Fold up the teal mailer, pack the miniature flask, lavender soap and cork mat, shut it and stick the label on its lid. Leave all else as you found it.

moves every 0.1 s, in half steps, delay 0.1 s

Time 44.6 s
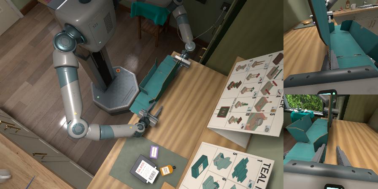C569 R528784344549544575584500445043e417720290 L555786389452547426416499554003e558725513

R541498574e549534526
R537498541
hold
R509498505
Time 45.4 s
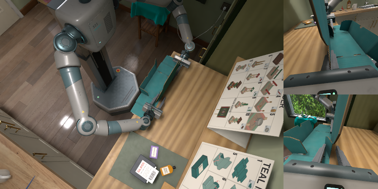C569 R534784355548538579585500448036e424724294 L555786388453546425415499553002e558725514

hold
R500498500500502500518
hold
R500498500
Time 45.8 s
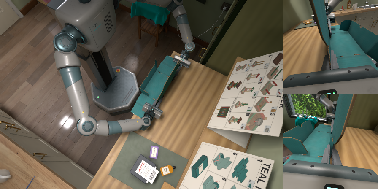C569 R534784355548538579586501448026e424724294 L555786388453546425415499552003e558725514

hold
R491498493498502500500
R466498464492500503500
R438498432487500508504
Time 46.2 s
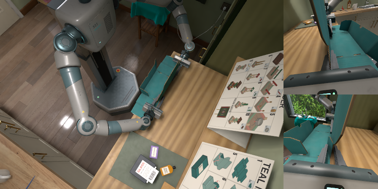C569 R534784355548538579585501448026e424724294 L555786388453546425415499552003e558725514

R415498405480500512500
R411498405480500512500
R434498430e456456477
R462498463
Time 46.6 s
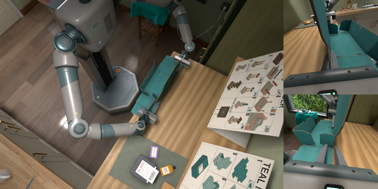C569 R522784341546548575585500447030e412715288 L555786388453546425415499553003e558725514

hold
hold
hold
hold
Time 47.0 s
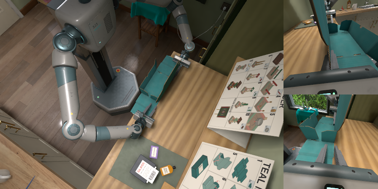C569 R519784338545550574585500448030e411713287 L555786388453546425415499553003e558725514

hold
hold
hold
hold
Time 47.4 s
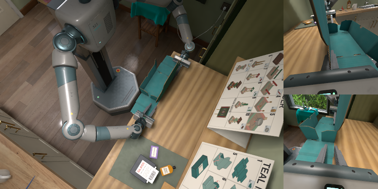C569 R519784338545550574585500448030e411713287 L555786388453546425415499553002e558725514

hold
R500498500
hold
hold
hold
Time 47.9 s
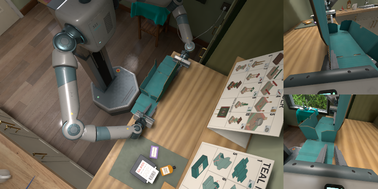C569 R519784338545550574585500448030e412713287 L555786388453546425415499553002e558725514

hold
hold
hold
hold
hold
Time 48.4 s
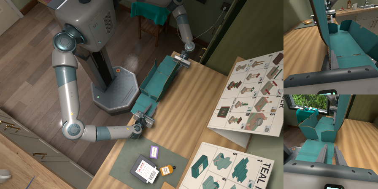C569 R519784338545550574585500448030e412713287 L555786388453547425415499553002e558725514

R490496485489490493496 L505498495
R480494467480482485492 L511500489
R474492452472474481500 L518500484
R470494446470470478496 L523498481
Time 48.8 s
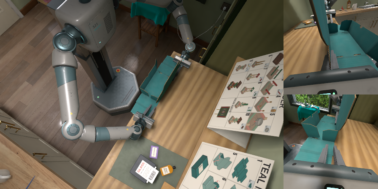C569 R518784335544552573588493452022e411713287 L556786387453546425415499553003e558725513

R469494444468470478500 L523498481
R469496444469468476497 L523498481
R469494444469470476500 L523500481
R469494444469468476496 L523498481
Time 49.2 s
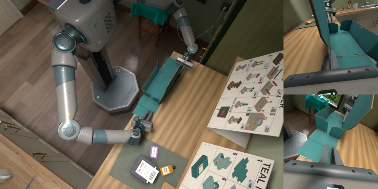C569 R513783325538560570592473473015e408709286 L560786384452546425415499553003e559725507

R469492444469470476500 L523500481
R471494444469470476500 L521498480
R471494444469470476500 L522498483
R471494444468470478496e487480494 L523498481
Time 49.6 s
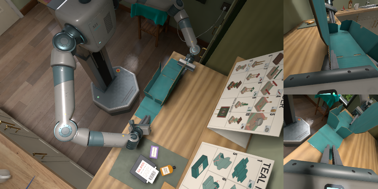C569 R508782316535567565591458494011e405707285 L564786380453547425415499553003e559726503

R471492444466470478500e485480494 L523498481
R471492444466468478495e487478494 L523498481
R471492444469468476500e482482496 L523498481
R472494446470470478500 L520498482
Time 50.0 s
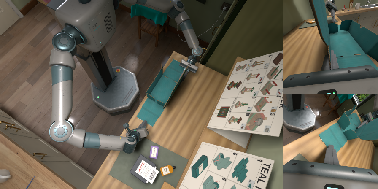C569 R503781307534574559584448517000e402703284 L567786377453547425415499553003e560726498

R481496461478478483500 L514498488
hold
L502498498
R498496500
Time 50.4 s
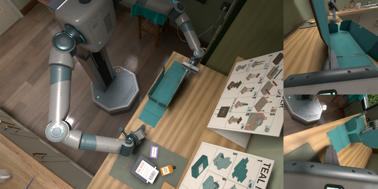C569 R501781301534577555578445530000e400702283 L569786375453547425415499553003e560726495

hold
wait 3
L502500504
hold
hold
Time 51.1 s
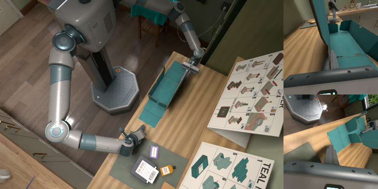C569 R501781301534577555578445530000e399701283 L569786375453547425415499553003e560726495

hold
L500498502
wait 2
R503510508497494496500 L500496502494500501500
R505524511493488491500 L500496504489500505500
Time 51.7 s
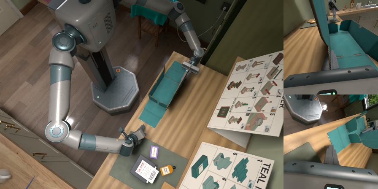C569 R501781301534577555578445530000e399702283 L569786375453547425415499553003e560726495

R508536515492482487500 L500494504483500508500
R508536515492480485500 L500494504483500510500
R505528513493486489500 L500494504485500506500
R503514510495490491500
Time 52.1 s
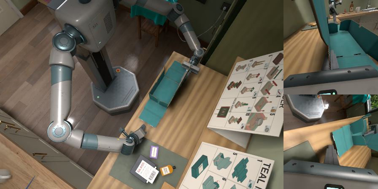C569 R502786303534577555571441539000e401705284 L570785375452540422415499553003e558730495

R510504517495490493500
R519498528493486489500
R525496539492482487500
R531492546490480485500
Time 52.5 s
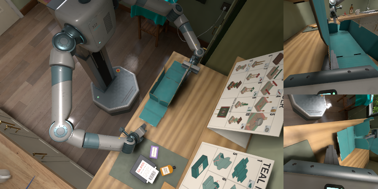C569 R503788305534577554566439544000e402706284 L570785376451539422415500553003e558730496

R536478555488476482500 L498504502500500498500
R544462566488474480500 L498506502507500495500
R551450577487474478500e532490500 L496506500511500493500
R556446587485478476500e534484498 L493504495511500493500
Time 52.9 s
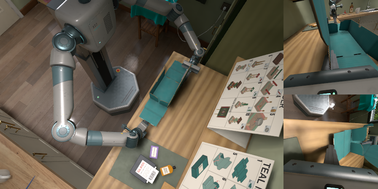C569 R508785312534577554555437555000e405706285 L570786376452541423415500553003e559729496

R550448583487490474500 L494502497509500493500e511478491
R547448578491502475520
R541452574493514475500 L498498502
R542454572493520475528
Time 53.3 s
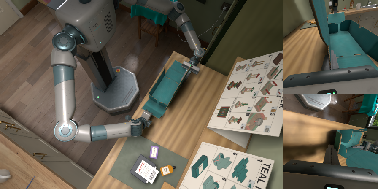C569 R517778325540576551541435564014e408704284 L569786375453546425415500553003e560726495

R541460574489524474500
R541466574487524474515
R540478571485524476500
R536490569482522480500e529546514
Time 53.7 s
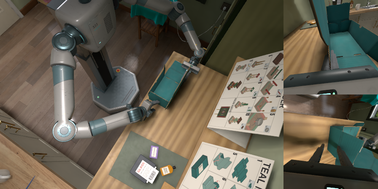C569 R525771337557573539540434564057e408702284 L570786376452546425416500553003e560726495

R535500563478518485500e540566521
R530508548468514496500e559566525
R521522529459512507500e579548526
R512530516454510517500
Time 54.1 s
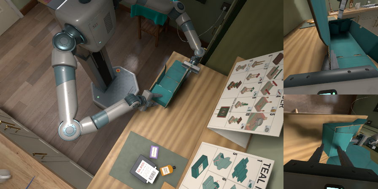C569 R529771345564572526541438567058e412709286 L570786376452547426416500554003e561725495

R507536509451506520500
R503544506451504524500
R502550502450502528497
R498552498450502530500
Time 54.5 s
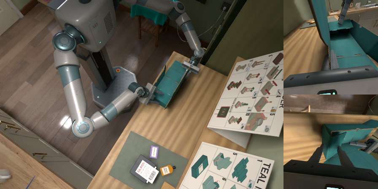C569 R531776348557582503549463579058e431713291 L569787376452547425416500554003e560726495

R497546496452500530496
R493536491454500531500
R490524487454500531491
R485514478456502529500
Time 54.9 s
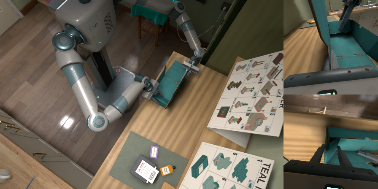C569 R531781348546587483552488584052e444713296 L569786376453547426416500554003e561726495

R483508478463502526490
R483508478474500519490
R484506482487500510490
R486504484500500502490
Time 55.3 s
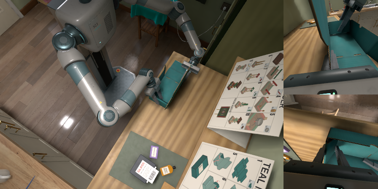C569 R530782345536587467553511584040e455711301 L569787376452547425416499554003e560726495

R488504486511500495490
R488500486517502492490
R488500486515502494490
R489500489508502497490
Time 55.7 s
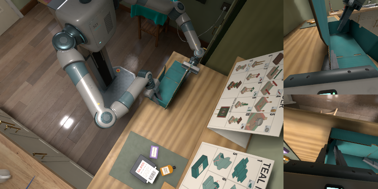C569 R529782344540588473553502585027e448711297 L569786375453547425416500553003e560726495

R489502491502500502490
R491502495498500504490
R493502495498500504490
R492502497498500504490
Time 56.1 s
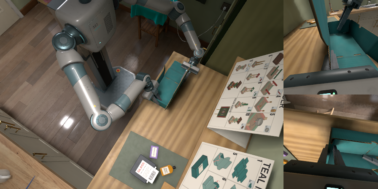C569 R529782343541588476553498585021e446711297 L569786375453547425415499553003e560726495

R492502497498500504490
R492502497498500504491
R492502497498500504518
hold
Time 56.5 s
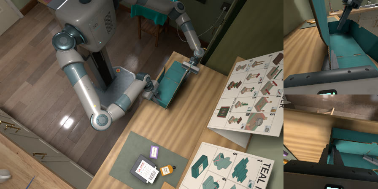C569 R529782343541588475553499585017e446711297 L569786375452547425416499554003e560726495

hold
hold
R493506495497500506500
R494506497491500509500
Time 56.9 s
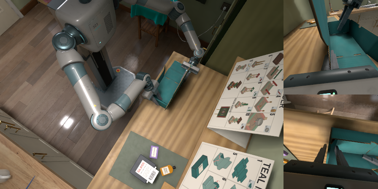C569 R529782344541588475553499585036e446711297 L569786375453547425415499553003e560726495

R496508502482500514504
R498508504476500517500
R500508504476500517500
hold
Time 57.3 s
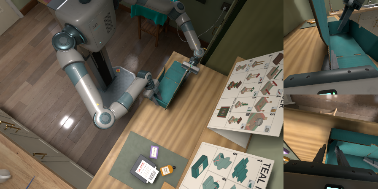C569 R529782344537588470553507585040e451711299 L569786375453547425415500553003e560726495

R496502500491502507460
R494502497
R493502495500500500500
R493504493506500497500
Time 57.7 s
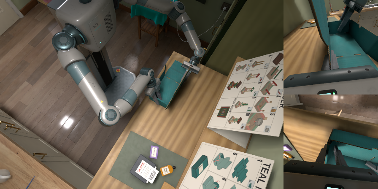C569 R529783344533587464553514584021e455710301 L570787376453547425415500553003e560726496

R496504498511500493500
R497502496515500492500
R495498493515500492500
R495498493509500495500
